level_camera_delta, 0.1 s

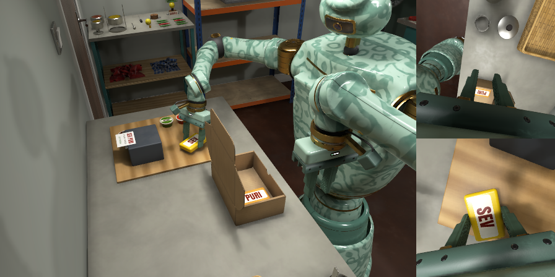R -80 679 941, -13 98 -15, -77 0 64, 57. L 201 474 480, -1 100 0, -95 -1 -31, 28. Base. Camera 1575, -2 58 81, 100 4 0

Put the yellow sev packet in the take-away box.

R500460500500500500499 L500500500 B500500500
